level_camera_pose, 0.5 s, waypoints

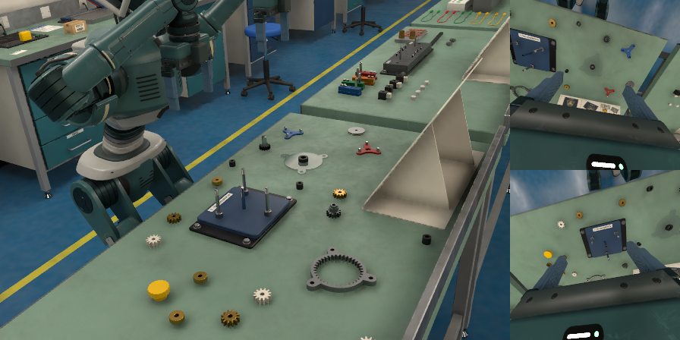R -159 370 1065, 0 100 0, 51 0 86, 110. L 28 334 1340, 0 100 0, 51 0 86, 110. Base. Camera 669, -3 46 89, 100 6 0
R460592516500600500551500586110 L507583585500600500551500586110 B500500500

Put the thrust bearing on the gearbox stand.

L536617604495600502528500596076
